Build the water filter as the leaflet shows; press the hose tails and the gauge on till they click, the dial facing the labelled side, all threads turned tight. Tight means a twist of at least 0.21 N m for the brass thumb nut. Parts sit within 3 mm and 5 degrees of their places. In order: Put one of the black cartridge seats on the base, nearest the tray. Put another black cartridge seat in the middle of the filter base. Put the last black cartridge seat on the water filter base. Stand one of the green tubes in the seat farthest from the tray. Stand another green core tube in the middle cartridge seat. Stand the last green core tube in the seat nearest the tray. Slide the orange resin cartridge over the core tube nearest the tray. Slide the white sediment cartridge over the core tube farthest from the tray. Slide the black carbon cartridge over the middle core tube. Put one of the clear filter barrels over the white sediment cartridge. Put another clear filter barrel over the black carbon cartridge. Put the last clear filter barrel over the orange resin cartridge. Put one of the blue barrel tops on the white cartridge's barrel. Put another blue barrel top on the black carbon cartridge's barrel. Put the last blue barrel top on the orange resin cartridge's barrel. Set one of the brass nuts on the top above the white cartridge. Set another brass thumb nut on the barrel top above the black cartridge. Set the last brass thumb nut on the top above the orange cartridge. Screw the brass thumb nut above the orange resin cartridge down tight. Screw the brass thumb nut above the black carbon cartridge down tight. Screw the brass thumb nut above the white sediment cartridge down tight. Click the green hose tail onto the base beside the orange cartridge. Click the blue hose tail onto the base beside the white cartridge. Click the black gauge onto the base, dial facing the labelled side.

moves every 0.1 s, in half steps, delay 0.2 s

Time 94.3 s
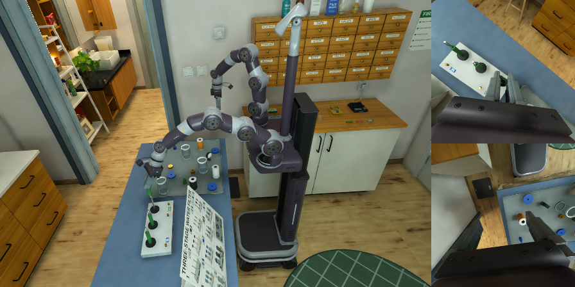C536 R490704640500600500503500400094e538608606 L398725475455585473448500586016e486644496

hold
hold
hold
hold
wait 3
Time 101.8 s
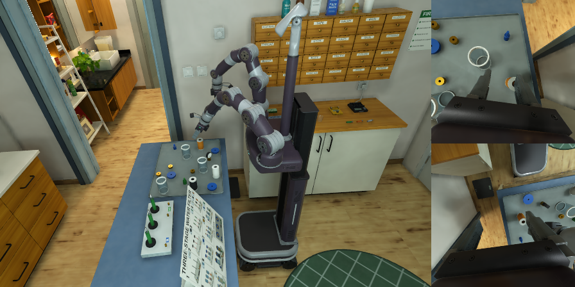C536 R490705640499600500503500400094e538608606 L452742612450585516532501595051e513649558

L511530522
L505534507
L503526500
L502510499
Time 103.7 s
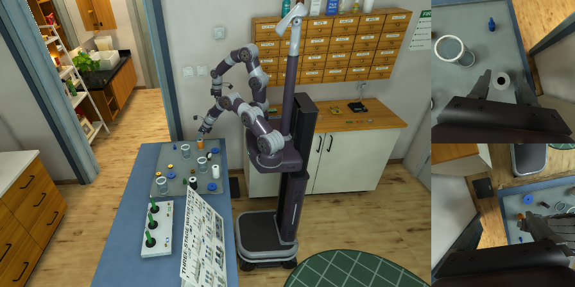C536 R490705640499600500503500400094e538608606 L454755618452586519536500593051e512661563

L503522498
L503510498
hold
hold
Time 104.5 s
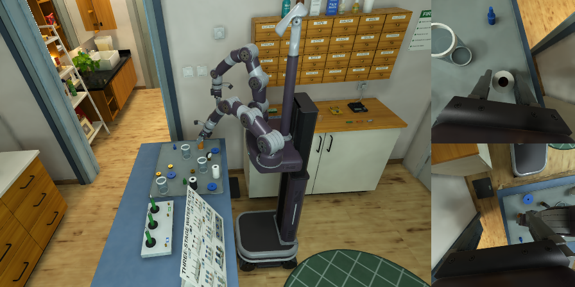C536 R490705640499600500503500400094e538608606 L454762618451585519536500593044e511665564

L502498496500500500493
hold
hold
L502498499500500500504
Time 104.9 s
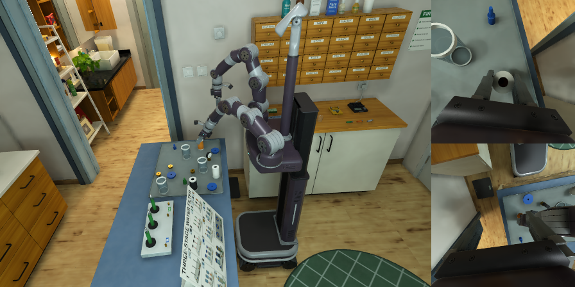C536 R490705640499600500503500400094e538608606 L454762618451585519536500593041e511665564

hold
hold
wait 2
L502468496
L501438492
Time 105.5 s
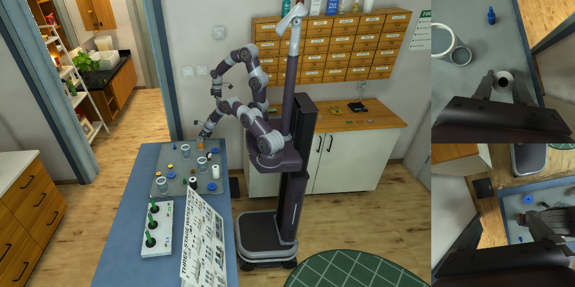C536 R490705640499600500503500400094e538608606 L454762618451585519536500593041e511665564

L495412479501498502500
L489404461500494500500
L477412437499488498500
L469430419499484498500
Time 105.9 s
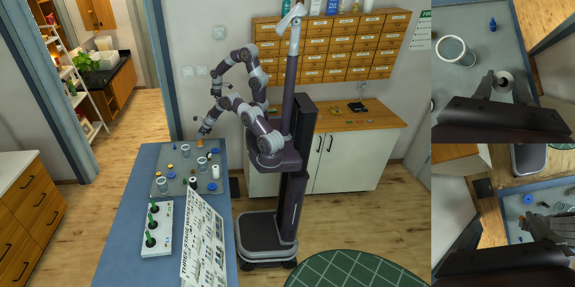C536 R490705640500600500503500400094e538608606 L453748615451585519535500594041e512652559

L463452404500482500500
L462468395498482501500
L459478391498480501500
L459482391498480501500
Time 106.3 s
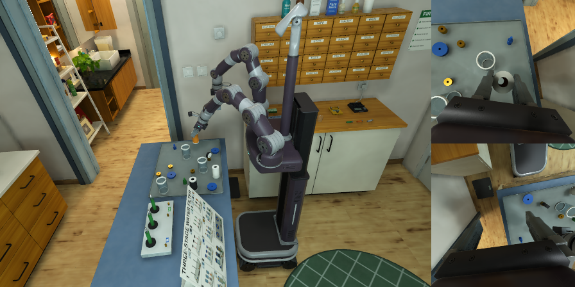C536 R490705640500600500503500400094e538608606 L446735598449585514525499597041e510640548

L459482391500480500500
L461482390499478498500
L460480389497478500500
L459480391498478501500
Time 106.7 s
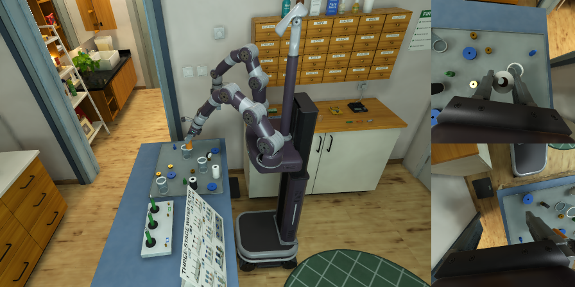C536 R490705640499600500503500400094e538608606 L436731575448585506511499599041e507635538

L460482393500478500500
L459482391500478500500
L461482390498478501500
L461482390498478501500
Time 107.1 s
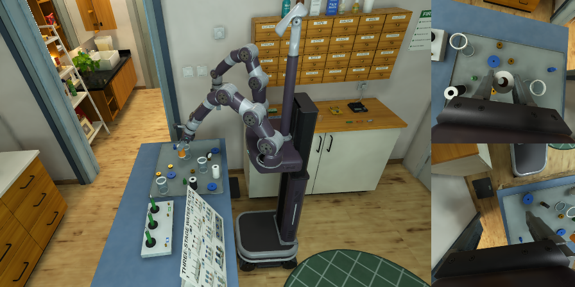C536 R490705640499600500503500400094e538608606 L426728550448586497493499600041e503632527

L462482392498478501500
L462480392498480501500
L462480392500480500500
L459480391500480500500
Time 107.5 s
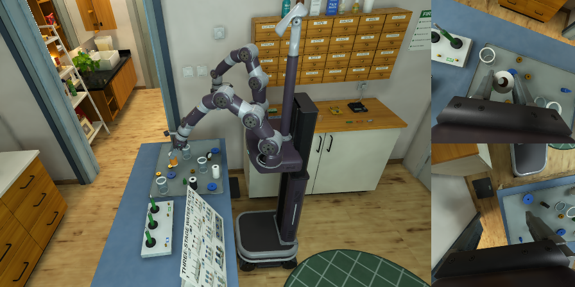C536 R490705640499600500503500400094e538608606 L419725529449585489479500598041e499631518

L460482393498480501500
L462480392498480501500
L462480395498482501500
L462482395498482501500
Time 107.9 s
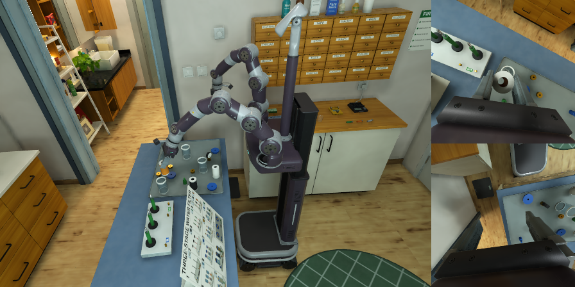C536 R490704640499600500503500400094e538608606 L410721506452586482465500594041e495633508

L465482400500482503500
L466486408500484503500
L474498430498488501500
L483512453498492501500
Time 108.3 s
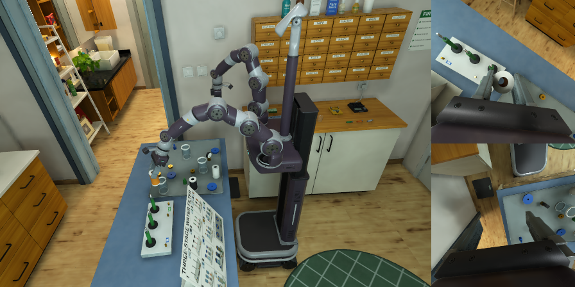C536 R490704640499600500503500400094e538608606 L402718485454585476453500588041e490637499

L491522474
L497524490
L502516496
L503502500
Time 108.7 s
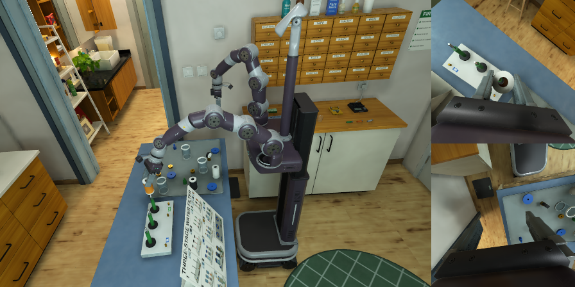C536 R490704639499600500503500400094e538608606 L398722476455585473449500586041e487642496

hold
hold
hold
hold
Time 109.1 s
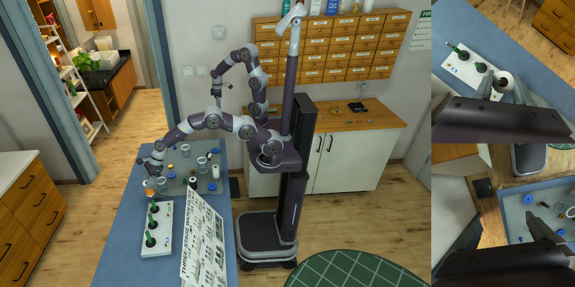C536 R490704640500600500503500400094e538608606 L398723476455585473449500586041e487642496

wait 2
L500506497
L499516496
L500528497
L502534499
L501530502
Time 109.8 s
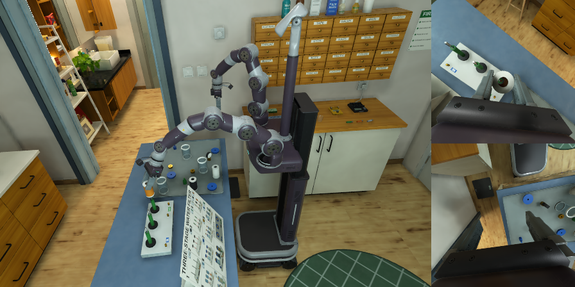C536 R490704640499600500503500400094e538608606 L398727475455585473449500586041e485645496

L503522500
L504512499
hold
hold
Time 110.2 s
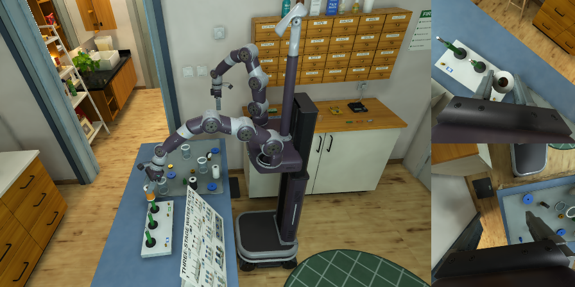C536 R490704640500600500503500400094e538608606 L398732475455585473449500586041e484647496

hold
hold
L501502502
L501508502
L503510500
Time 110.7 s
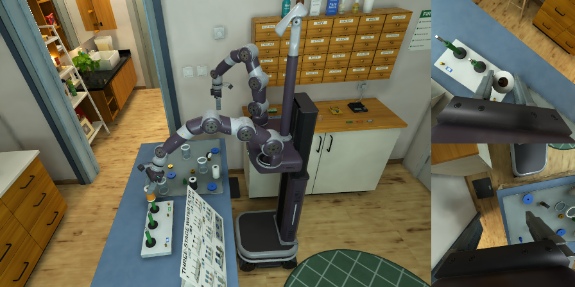C536 R490704640499600500503500400094e538608606 L398733475455585473449500586041e484648496

L504510499
L504506499
hold
hold
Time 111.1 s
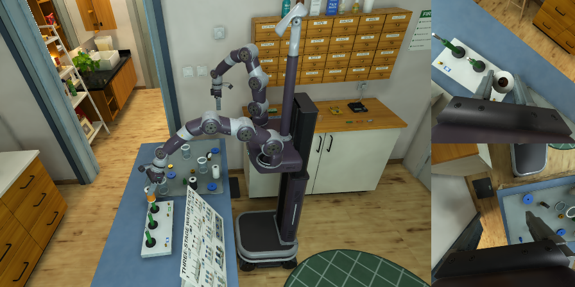C536 R490704640499600500503500400094e538608606 L398735475455585473449500586041e483649496

hold
hold
L502516499
L502534499
L502544499
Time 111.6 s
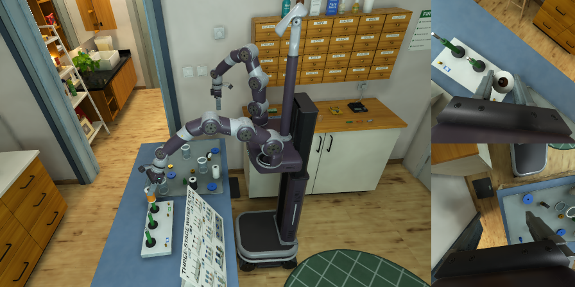C536 R490704640499600500503500400094e538608606 L398736475455585473449500586041e483650496

L500544500
L503546500
L503544500
L503536500
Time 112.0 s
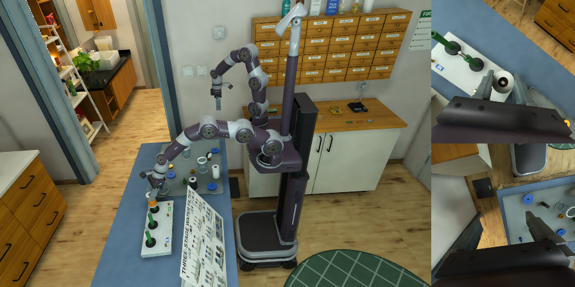C536 R490704640499600500503500400094e538608606 L398747475455585473449500586041e480656495

L502526499
hold
L503502500
L503498500
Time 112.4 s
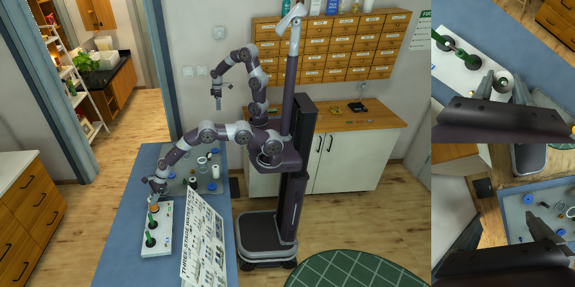C536 R490704640499600500503500400094e538608606 L398753475455585473449500586041e479661495

hold
hold
L502498499500498500510
L503498500500498500509
hold
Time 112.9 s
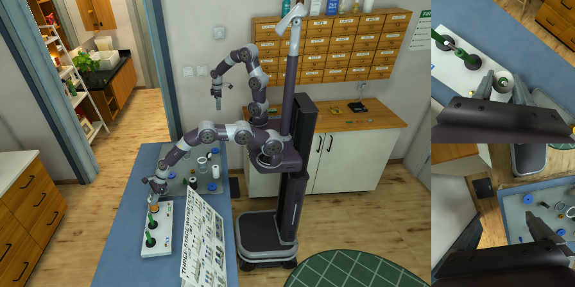C536 R490704640499600500503500400094e538608606 L398753475455585473449500586041e479661495

hold
L504494499
L507478503
L513464508
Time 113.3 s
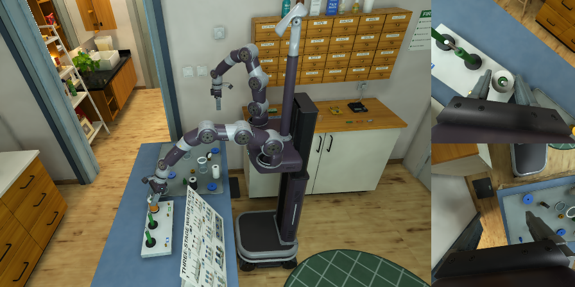C536 R490704640499600500503500400094e538608606 L398753476455585473448500586050e479661496

L532466521500498500500
Re498502501 L551478537500496500500e519450523
L570488553500492500500
L581492562500492500500
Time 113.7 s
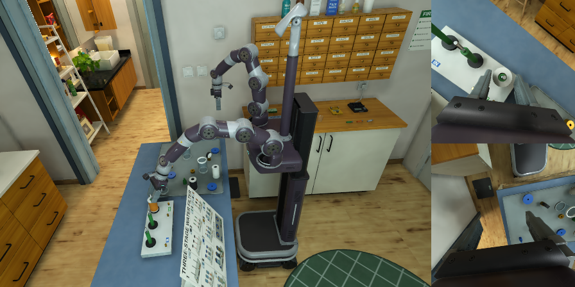C536 R490704639500600500503500400094e538608606 L402747479455585472448500585050e483651498

L587496566502492499500
L588498568502492499500
L589498566
L588498565499496498500
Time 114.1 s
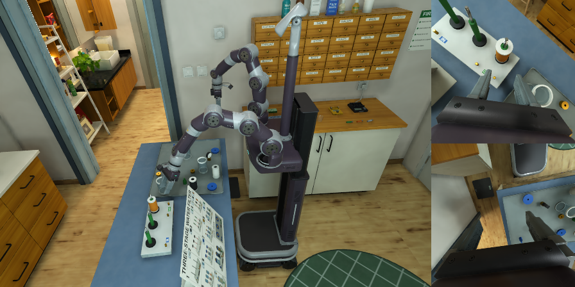C536 R490705640500600500503500400094e538608606 L419746492457585470443500582050e491642507

L588498565500496497500
L589498566502496499500
L588498568502498499500
L588496568
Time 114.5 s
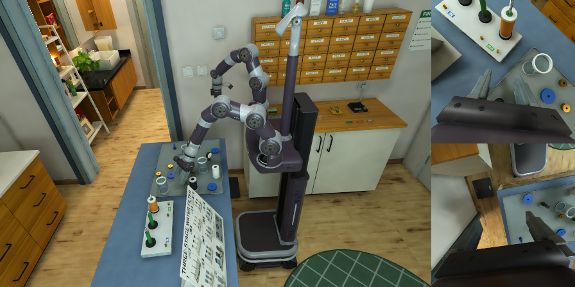C536 R490704640500600500503500400094e538608606 L438745507457585469441500580050e501637517

L588496568500502497500
L588498568500506497500
L587498566502508499500
L587498566502508499500
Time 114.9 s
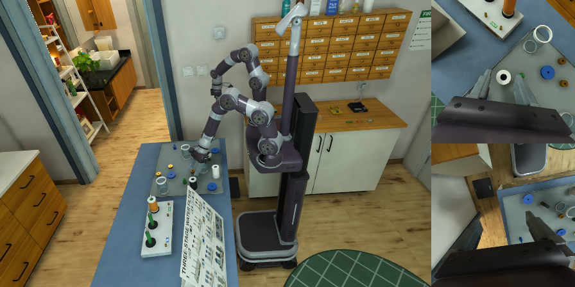C536 R490705640500600500503500400094e538608606 L456744522457585469441500581050e512633525

L581498562500508497500
L575502557500508497500
L559514544
L541528530502504499500
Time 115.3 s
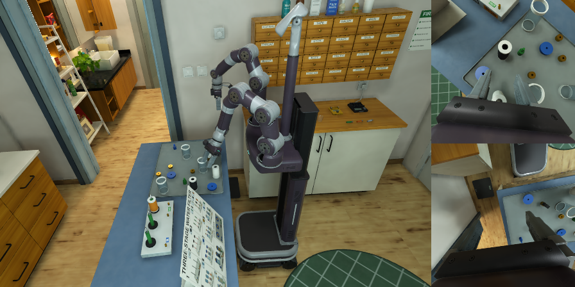C536 R490704640500600500503500400094e538608606 L473743536455585471447500585050e522631533

L522534516
L509530506
L503518500
hold
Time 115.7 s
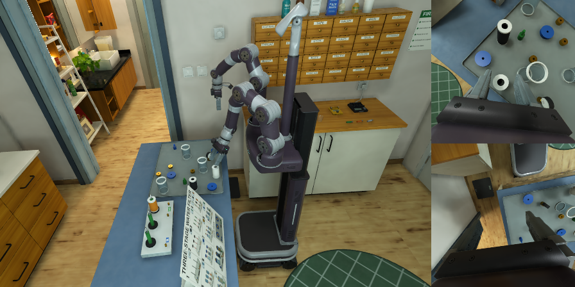C536 R490704640499600500503500400094e538608606 L481749542455585473448500586050e523636538

hold
hold
hold
hold
hold
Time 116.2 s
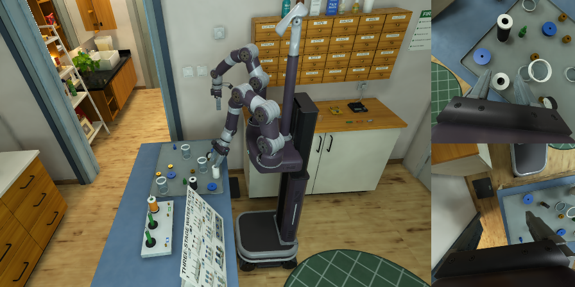C536 R490705640499600500503500400094e538608606 L481750542455585473449500586050e523636538

L500500497
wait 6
L502514496
L502530496
L502538496
L503538498
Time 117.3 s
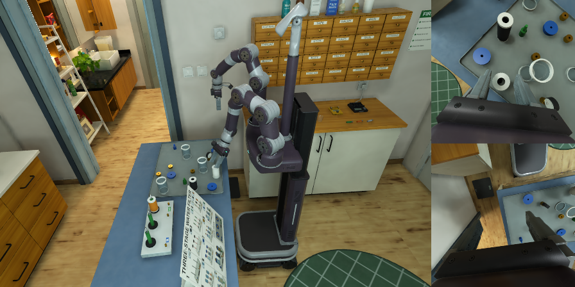C536 R490704640499600500503500400094e538608606 L481755542455585473448500586050e522639539

L502532499
L502524499
L503512498
hold
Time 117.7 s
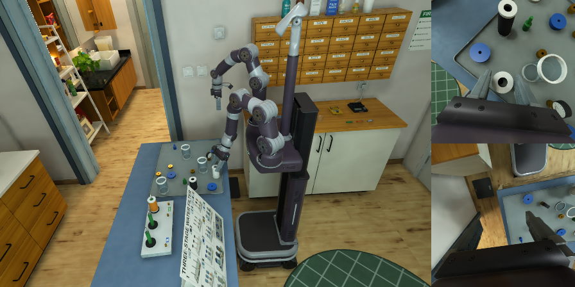C536 R490705640499600500503500400094e538608606 L481761541455585473448500586050e520645542

hold
L500498497500500500493
hold
L500498497500500500493
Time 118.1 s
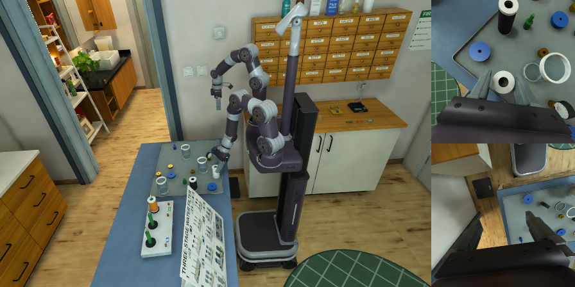C536 R490704640499600500503500400094e538608606 L481762541455585473448500586043e520646542

L502498499
hold
hold
L497476492500500500493
L492454481500498500504
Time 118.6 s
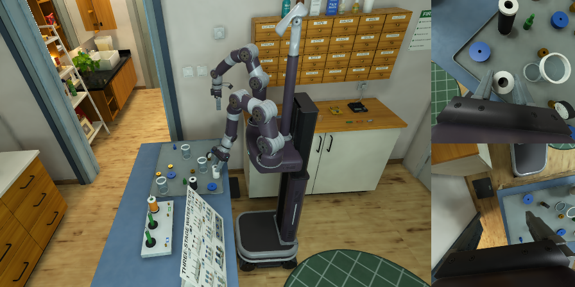C536 R490705640499600500503500400094e538608606 L481761541455585473448500586041e520646542

L479450461500496500500
L463454441500494500500
L451456424500492500500
L446456414498490501500
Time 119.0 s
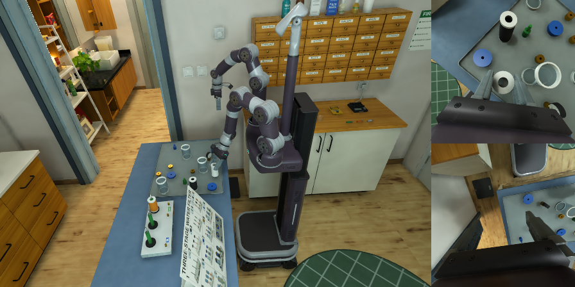C536 R490704640499600500503500400094e538608606 L477753536456585473447500585041e519637534

L446456411498488501500
L444454412498490501500
L444454412498490501500
L444454412497490502500
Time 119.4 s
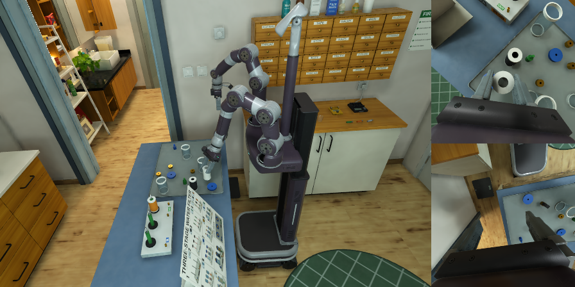C536 R490705640499600500503500400094e538608606 L466744518458586470441499581041e515630520

L444454412497490502500
L444454412498490501500
L444454412498488501500
L444454412497488500500
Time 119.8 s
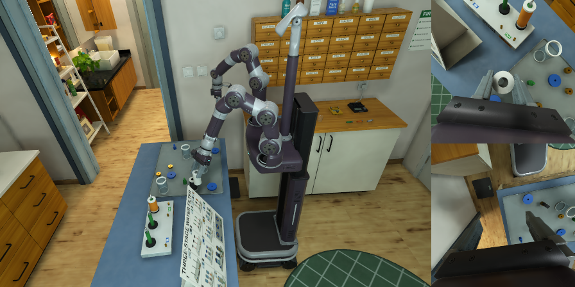C536 R490704640499600500503500400094e538608606 L453734500460585467436500577041e512625509

L444454412497490500500
L446456414498490501500
L443458413500492503500
L442462411498494501500
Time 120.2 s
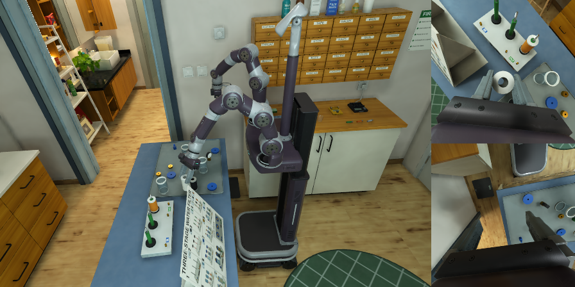C536 R490704640499600500503500400094e538608606 L441725481463585463430500572041e508623501

L440468410498496501500
L440476410
L439486408
L438492409498504501500
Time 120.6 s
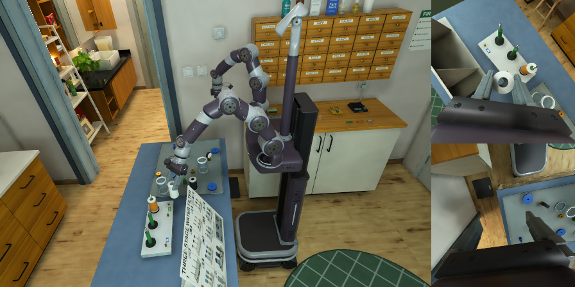C536 R490704640499600500503500400094e538608606 L428718462464585462427500569041e502626492

L436496408498506501500
L438496409500506503500
L440496413500506503500
L446500421498506501500
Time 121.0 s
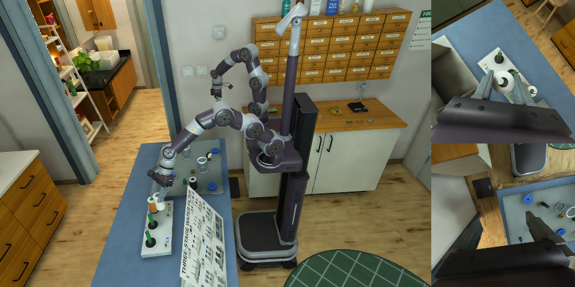C536 R490704639499600500503500400094e538608606 L414717442464586463429501571041e493637481

L458512441
L471522459500502503500
L485526479
L494526492
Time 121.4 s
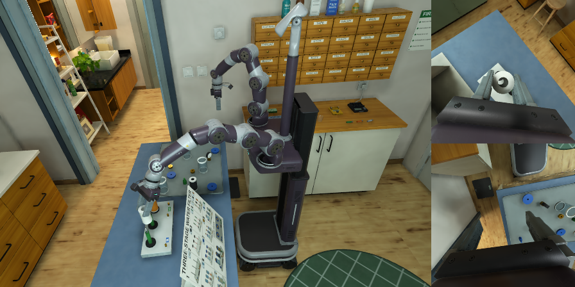C536 R490704639499600500503500400094e538608606 L403720426463586464431500573041e487651473

L498516501
hold
hold
hold
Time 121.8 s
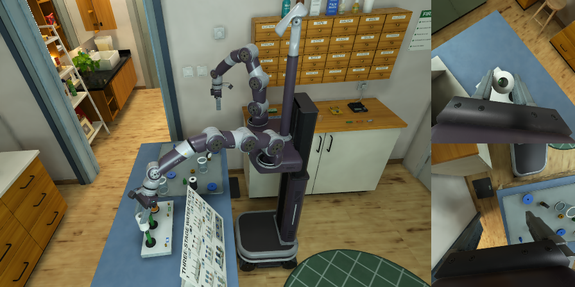C536 R490704639499600500503500400094e538608606 L402724425462585464432500573041e486655472

L503498500
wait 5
L505496504
hold
hold
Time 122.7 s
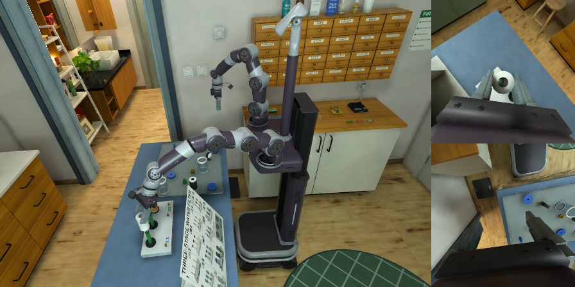C536 R490704639500600500503500400094e538608606 L402724425462585464432500573041e486654472

L501498502
hold
hold
hold
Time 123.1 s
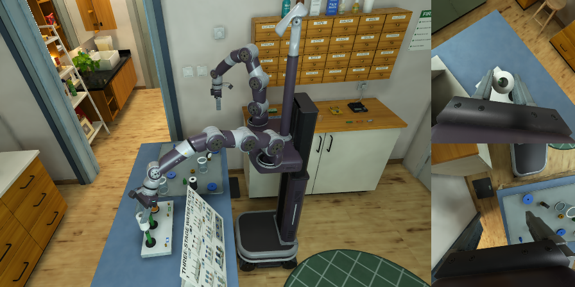C536 R490704639500600500503500400094e538608606 L402723425462585464432500573041e486654472

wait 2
L503508500
L502518499
L502528499
L502532499
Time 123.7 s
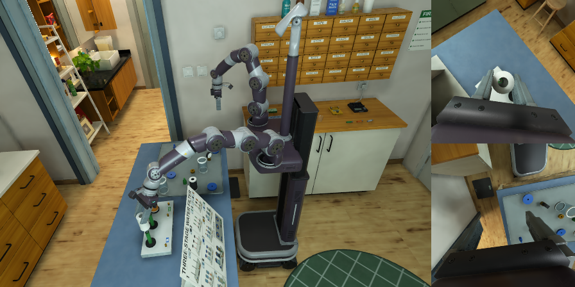C536 R490704639499600500503500400094e538608606 L402726425462585464432500573041e485655472

L503528500
L501520502
L501510502
hold
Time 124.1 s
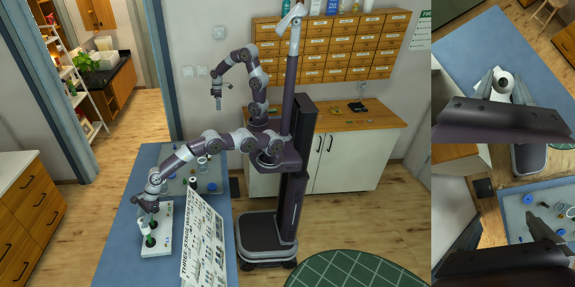C536 R490704639500600500503500400094e538608606 L402732425462585464432500573041e484659471

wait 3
L504502502
L504508502
L503510500
L503508500
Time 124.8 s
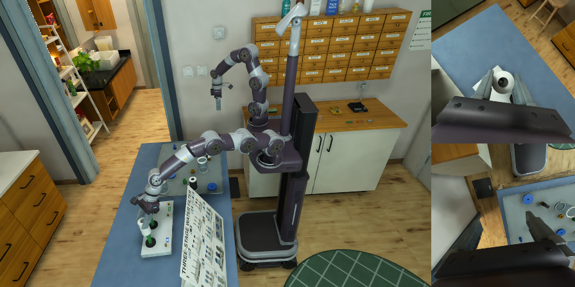C536 R490704639499600500503500400094e538608606 L402734425462585464432500573041e484659471

L503506500
hold
hold
hold
